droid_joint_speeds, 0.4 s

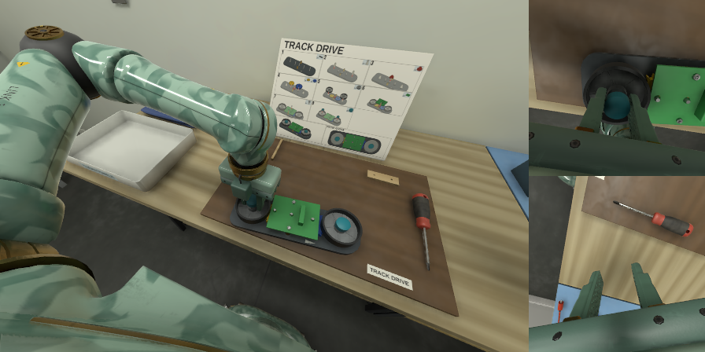R joints 122 74 -88 119 -124 133 57, 410 -350 189, 0 0 -100, 85 53 0, 39. L joints 113 39 -103 132 122 -95 118, 366 131 62, -1 -1 -100, -5 -100 1, 29. Torso joints 246. Base. Camera 177 27 425, 59 23 -78, 36 -93 0

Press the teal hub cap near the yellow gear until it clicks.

[0.00, 0.00, 0.00, 0.00, 0.00, 0.00, 0.00, 0.65, 0.03, 0.00, 0.01, 0.00, 0.04, -0.01, -0.01, 0.64, 0.000, 0.000, 0.000, 0.000]
